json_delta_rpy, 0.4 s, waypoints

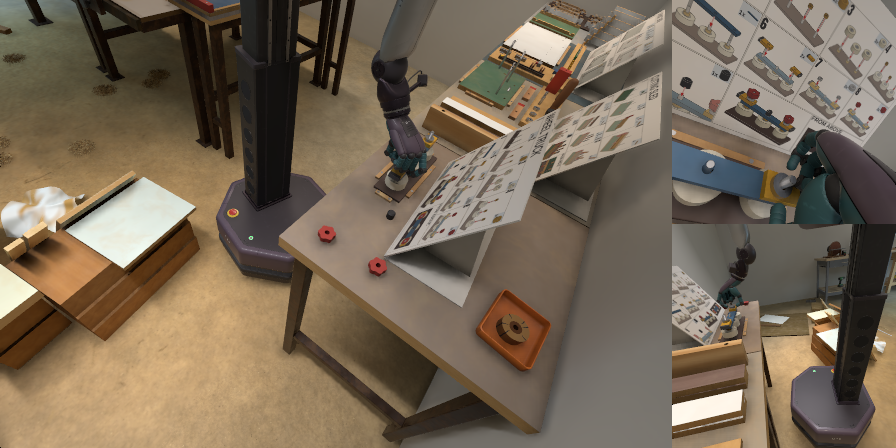R 477 28 890, 0 0 -100, 100 1 0, 25, tips 17 19 106, 17 74 108, 6 43 74, -10 40 65, -21 39 60. Base. Camera 794 -542 1412, -40 48 -78, 61 77 17

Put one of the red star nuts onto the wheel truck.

{"arm": {"position": {"x": -0.3, "y": 0.4, "z": 52.5}, "thumb": {"thumb_x": 0.1, "thumb_y": -0.6, "thumb_z": 0.5}, "index": {"index_x": 0.0, "index_y": -0.1, "index_z": 0.0}, "middle": {"middle_x": 0.0, "middle_y": -0.2, "middle_z": -0.2}, "ring": {"ring_x": 0.0, "ring_y": 0.1, "ring_z": 0.2}, "little": {"little_x": 0.2, "little_y": 0.1, "little_z": 0.4}}}
